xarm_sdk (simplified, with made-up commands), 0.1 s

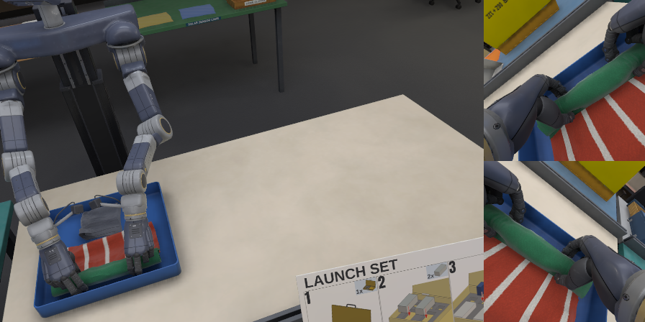R 715 -77 23, -4 13 -99, 99 12 -2, 32, tips 16 21 125, 24 70 126, 7 68 125, -10 42 58, -22 41 53. L 713 78 24, -3 -13 -99, -100 9 2, 32, tips 16 -21 125, 24 -69 126, 6 -67 125, -10 -42 58, -22 -41 53. Base. Camera 1528 224 916, -77 19 -60, 30 95 -10
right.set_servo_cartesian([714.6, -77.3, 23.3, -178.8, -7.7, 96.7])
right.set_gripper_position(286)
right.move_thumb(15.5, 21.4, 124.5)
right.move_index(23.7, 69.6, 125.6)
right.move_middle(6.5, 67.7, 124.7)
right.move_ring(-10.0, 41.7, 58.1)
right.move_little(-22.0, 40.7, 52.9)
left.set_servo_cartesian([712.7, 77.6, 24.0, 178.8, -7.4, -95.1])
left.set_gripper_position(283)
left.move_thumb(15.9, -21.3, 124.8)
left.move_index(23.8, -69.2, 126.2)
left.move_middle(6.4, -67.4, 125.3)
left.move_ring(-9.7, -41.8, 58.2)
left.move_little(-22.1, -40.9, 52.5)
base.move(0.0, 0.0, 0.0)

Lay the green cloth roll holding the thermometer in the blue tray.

right.set_servo_cartesian([714.5, -77.5, 23.6, -178.8, -7.7, 96.7])
right.set_gripper_position(379)
right.move_thumb(14.6, 18.5, 124.6)
right.move_index(23.7, 76.2, 125.7)
right.move_middle(6.5, 76.4, 125.8)
right.move_ring(-10.1, 40.7, 63.3)
right.move_little(-21.0, 39.0, 59.1)
left.set_servo_cartesian([712.8, 77.8, 24.7, 178.7, -7.4, -95.3])
left.set_gripper_position(375)
left.move_thumb(14.9, -18.8, 124.9)
left.move_index(23.9, -76.8, 125.2)
left.move_middle(6.4, -76.5, 125.3)
left.move_ring(-9.7, -40.8, 63.4)
left.move_little(-21.0, -39.7, 58.2)
base.move(0.0, 0.1, 0.0)
